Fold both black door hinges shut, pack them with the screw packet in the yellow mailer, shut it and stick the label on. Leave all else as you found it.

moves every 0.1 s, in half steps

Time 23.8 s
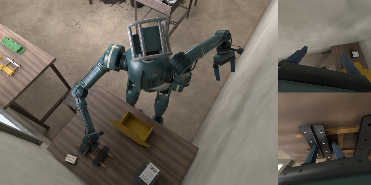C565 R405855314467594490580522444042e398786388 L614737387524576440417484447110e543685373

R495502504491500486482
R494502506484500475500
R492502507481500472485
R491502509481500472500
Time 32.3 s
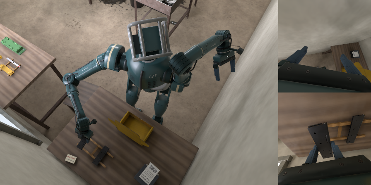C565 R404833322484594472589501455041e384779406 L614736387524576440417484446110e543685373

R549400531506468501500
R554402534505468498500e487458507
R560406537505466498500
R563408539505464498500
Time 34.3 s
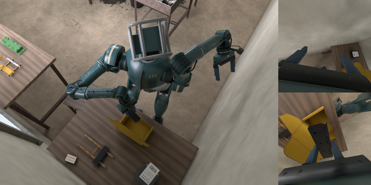C565 R484798354522595480573498569041e400761378 L614736387524576440417484446110e543685373

R528608474495478497500e512582502
R520610472495480497500e509574509
R513610471496480498500
R507606470496482500500
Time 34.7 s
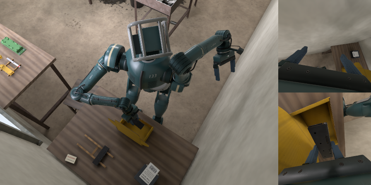C565 R488821348527594481561499579041e402776379 L614737387524576440417484447110e543685373

R503588474496486500500
R499564481498490499500
R499534490498494499500
hold
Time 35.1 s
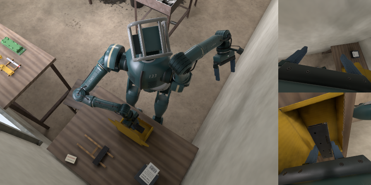C565 R489832345528594481556500583041e403783381 L614736387524576440417484447110e543685373

hold
hold
R498526499
R498554499
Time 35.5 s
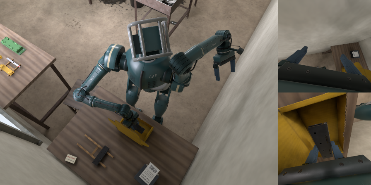C565 R489836345528594481556500583041e403784382 L614737387524576440417484447110e543685373

R497574501500498500500
R496576500
R495572502
R497560501
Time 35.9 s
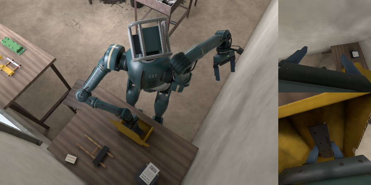C565 R488852345529594481556500583041e404791385 L614736387524576440417484447110e543685373

R499544502
R500528500500500500514
R500512500
hold
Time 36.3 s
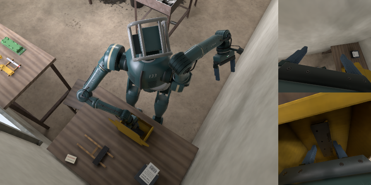C565 R488856344529594480556500583055e404794386 L614736387524576440417484447110e543685373

R502508505
hold
hold
R502478505
R502444505e494470485
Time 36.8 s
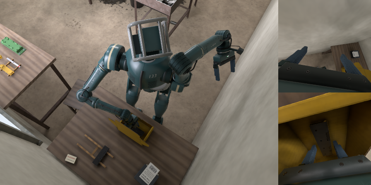C565 R488853345529594481556500583055e404794386 L614737387524576440417484447110e543685373

R502410501
R499396502500502500504
R490392518506510497500
R478394536514518491500
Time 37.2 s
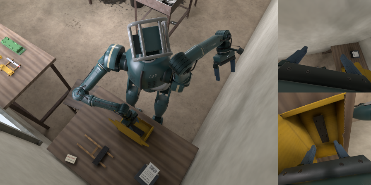C565 R487831347529594482560497580059e401784383 L614737387524576440417484447110e543685373

R468396551519526490500
R459398560522532489500e456448531
R452402560524534490500
R444404558525534491500
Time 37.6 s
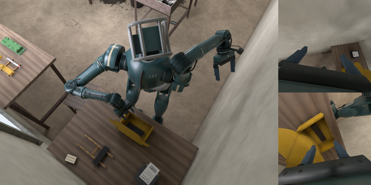C565 R477810359533594489575481563059e392774390 L614736387524576440417484447110e543685373

R435406553527536492500
R426412544527538492500
R413428521528540495500
R401450494530540496500
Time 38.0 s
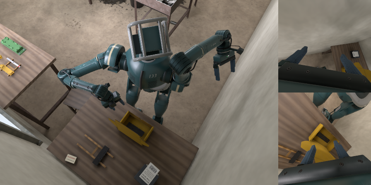C565 R460793366535594498588468535059e382764404 L614736387524576439417484447110e543685373

R404490459530542500500
R417528430528542504500
R435558415523540508500
R447572408519540510500
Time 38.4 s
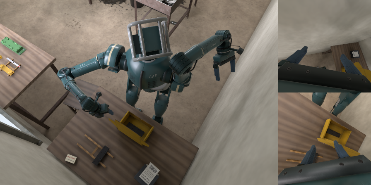C565 R444799351533594505594467501059e381765407 L614736387524576440417484447110e543685373

R457580406517540516500e523512449
R465584406509540521500e528510445
R467586405499538527500e532518445
R470588404493536530500e536522447
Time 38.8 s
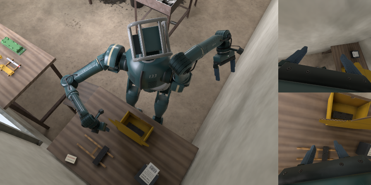C565 R437816332519598503595482473059e387768396 L614737387524576440417484447110e543685373

R471588402485534533500
R474590402477534533500
R477588404470532534500
R480582407466530534500
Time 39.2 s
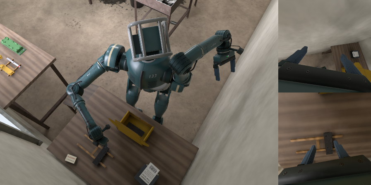C565 R432834312495599485588498452059e395774385 L614736387524576440417484447110e543685373

R484566425469522529500
R490548447473516520500
R495526472483508511500
R499512490
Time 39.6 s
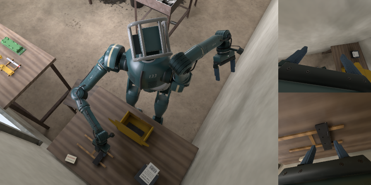C565 R430843302481594472583500444059e401779381 L614736387524576440417484447110e543685373

hold
hold
hold
R497520494
R496540486500498500500
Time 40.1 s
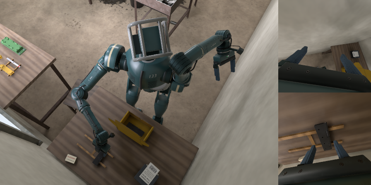C565 R430844302481594471583500444059e402780381 L614736387524576440417484447110e543685373

R495550484e519516490
R494546485500498500500e517512489
R495536488
R495524493
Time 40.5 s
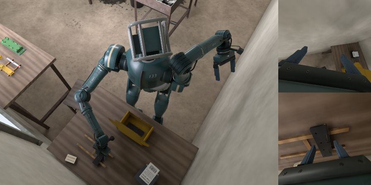C565 R429854299481594472584500445059e405783379 L614737387524576440417484447110e543685373

R497512496
R500504500
hold
R500500500500500500460
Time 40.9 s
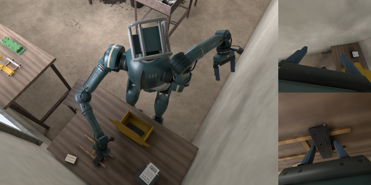C565 R428856298481594471584500445059e406784379 L614736387524576440417484447110e543685373

R500500500500500500460
R500500500500500500460
R500500500500500500460
R500500500500500500490
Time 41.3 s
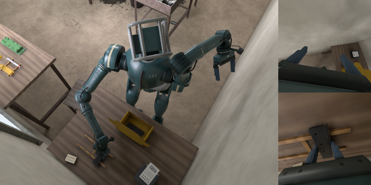C565 R428856298481594471584500445041e406784379 L614736387524576440417484447110e543685373

R500500500500500500490
R500500500500500500490
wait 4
R500476500
R500450500500498500500
R501426503498490499500
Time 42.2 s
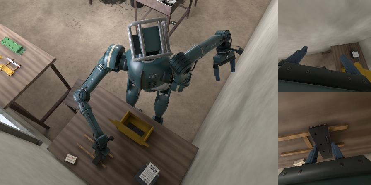C565 R428849298482594471584500446041e405782379 L614736387524576440417484447110e543685373

R503416511497480501500
R506410522496470503500
R511408531498464504500e457452529
R514408537498462504500e457450534
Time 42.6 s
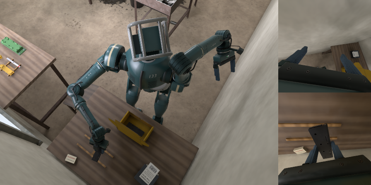C565 R430830303487593465594500467041e396774384 L614736387524576440417484447110e543685373

R521408541499462502500e465458531
R526410544499464502500e471462528
R530410541499464502500e475458525
R534410543499462502500e478456524
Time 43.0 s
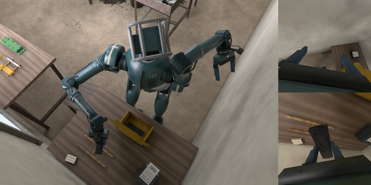C565 R435811313496592462600501493041e390765390 L614737387524576440417484446110e543685373

R540406544499462502500
R546408545499464502500
R550410545501464503500
R555412546502464501500
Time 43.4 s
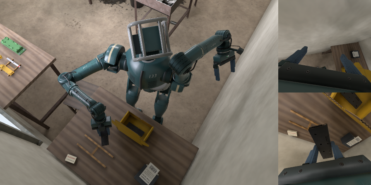C565 R445792322505592462598503520041e387756393 L614736387524576440417484446110e543685373

R562416545502466501500
R569422544502468501500
R577430546502468501500
R585444548502468501500e528462470
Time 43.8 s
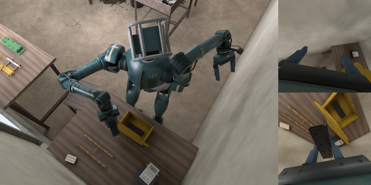C565 R460777332513593465590504543041e390749389 L614736387524576440417484446110e543685373

R592466548503470499500e533470463
R591506542503472499500e534488462
R584542534503474499500e533512461
R568574525503476499500
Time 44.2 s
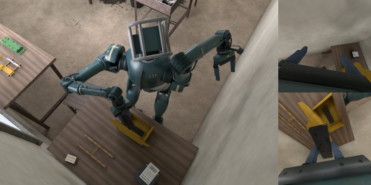C565 R478780341519593470580503560041e397746381 L614736387524576440417484446110e543685373

R551590519503478499500
R535602515502478501500
R527606510500478500500
R519606508501480498500
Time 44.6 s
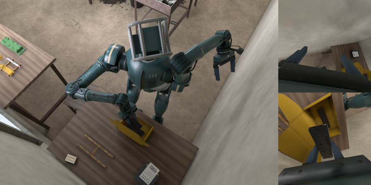C565 R485802343524594474569502572041e400758377 L614736387524576440417484447110e543685373

R512606507503482499500
R507608504503482499500e501552507
R508606502502482501500
R505590503502484501500
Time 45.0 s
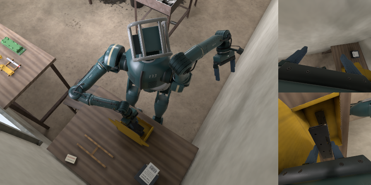C565 R488825344527594480559500581041e401770378 L614737387524576440417484447110e543685373

R505570503500488500500
R502540501500494500500
hold
hold
hold
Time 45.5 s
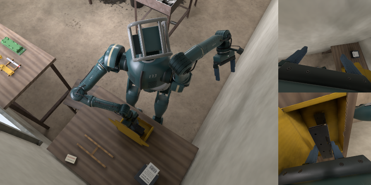C565 R488832345528594481555500583041e402776379 L614736387524576440417484447110e543685373

hold
R500522500
R500548500
R501568503
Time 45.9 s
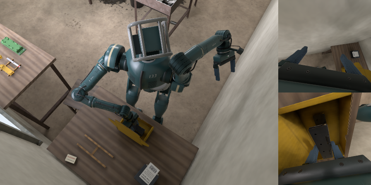C565 R488839345528594481555500583041e402779380 L614736387524576440417484447110e543685373

R501572503
R504564502
R502552501
R500536500
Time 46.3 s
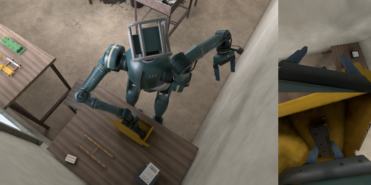C565 R489852345528594481556500583041e404786381 L614736387524576440417484447110e543685373

R500526500500500500514
hold
hold
R500504500
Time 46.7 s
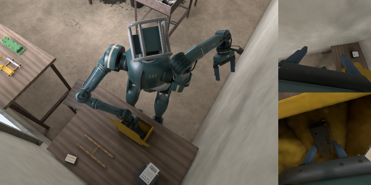C565 R489855345528594481556500583055e404788382 L614737387524576440417484447110e543685373

hold
hold
hold
hold
R500468500e495478493
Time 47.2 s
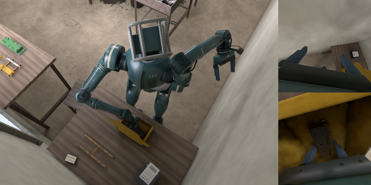C565 R489855345528594481556500583055e404788382 L614736387524576440417484447110e543685373

R500434500
R501408498
R503396504502502501506
R505388521508506502500
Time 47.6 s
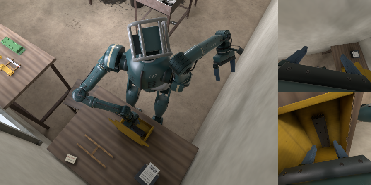C565 R489837345528594481556500583061e402779379 L614736387524576440417484447110e543685373

R505388541513510505505e500436479
R500388555517512507500e504430480
R493388560517512507505
R475390559516512509500
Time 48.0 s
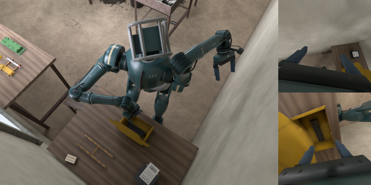C565 R488813355523597489562494578071e402765376 L614737387524576440417484447110e543685373

R456396551515514510505
R429410534513514509500
R405428517511514508504
R386456493509516509500
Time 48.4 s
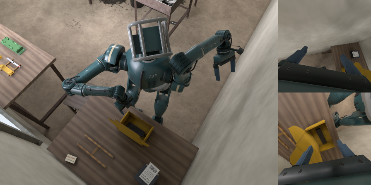C565 R474794363515599495570493571080e394754384 L614737387524576440417484447110e543685373

R378482473508518511500
R377504459504520509500
R380520449502522508507
R383532443498524508500e473512554
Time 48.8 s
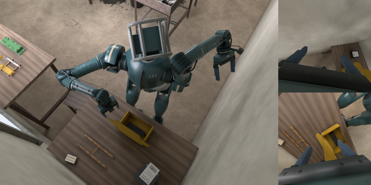C565 R449793355508600497580495560087e384755399 L614736387524576439417484447110e543685373

R387538439495524509500e478510545
R391544437491526509500
R395550434489526508500
R397556430486528504500
